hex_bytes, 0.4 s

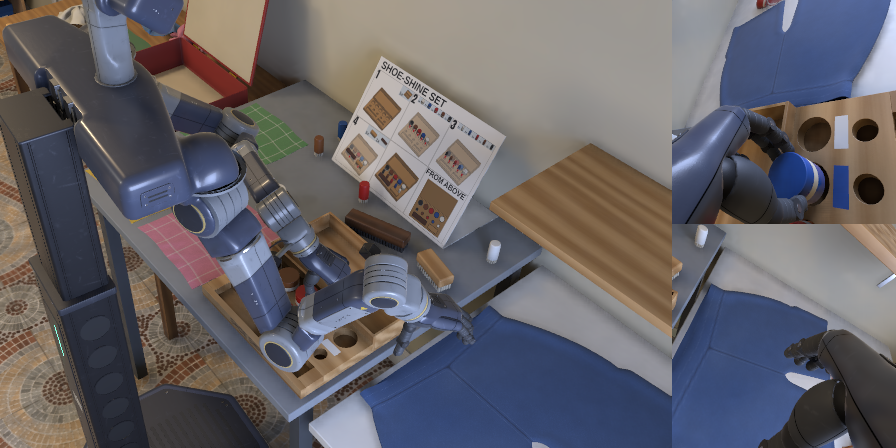R 202 1067 878, -1 100 0, 91 0 42, 96, tips 15 -12 123, 21 106 124, 4 106 125, -13 107 122, -28 104 102. L 29 1212 1084, -1 100 0, -95 0 33, 41, tips 14 -17 124, 23 -73 126, 6 -73 125, -10 -43 56, -22 -42 51. Base. Camera 1290, 3 67 74, 100 -4 0

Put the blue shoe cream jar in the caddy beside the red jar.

80080080080080080000080080080080080080080080080080080080080080080080380087A800800800BAE800800800800800800800800800800800800800800800800800800
